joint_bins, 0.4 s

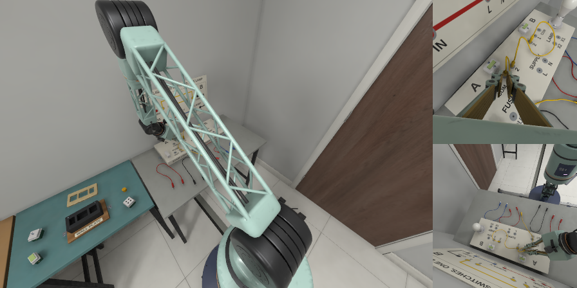R joints -1 53 107 91 -30 -34, 881 -153 882, 30 -50 -81, -87 -49 -2, 11. Torso joints 197. Base. Camera 42 157 1631, 55 -47 -69, -65 -76 0

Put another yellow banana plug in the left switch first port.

128 131 127 124 128 132 1 128 128 128 128
